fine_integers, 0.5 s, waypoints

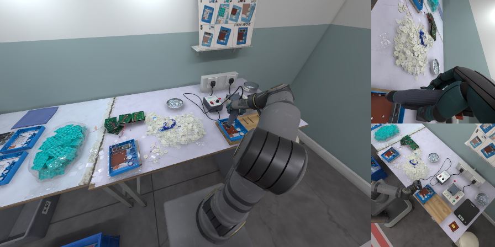R 398 -235 177, 38 -26 -89, 64 76 5, 31, tips 13 14 105, 19 58 105, 5 58 105. Base. Head -17 45. Camera 17 134 573, 68 -21 -71, -29 -96 0
39832,-23532,17740,9305,25092,-1585,3134,1281,1410,10484,1942,5808,10549,525,5800,10547,0,0,0,-2984,7867

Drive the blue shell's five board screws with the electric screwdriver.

39819,-23542,18380,9310,25104,-1580,1643,1320,3000,10190,1814,4981,10349,528,5052,10277,0,1,0,-2986,7867
